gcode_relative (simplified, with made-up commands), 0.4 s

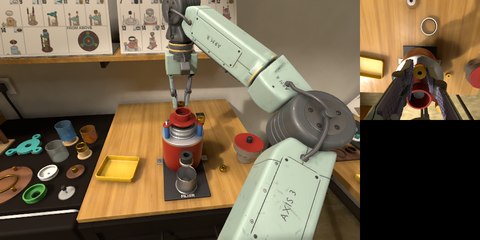R 728 -13 210, 0 0 -100, 11 -99 0, 23. Base. Head -1 35. Camera 244 -2 476, 82 -1 -57, -2 -100 0

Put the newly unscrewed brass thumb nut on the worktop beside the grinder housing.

G91 G1 X-0.8 Y0.0 Z3.0 A0.0 B0.1 C15.3 S13.9
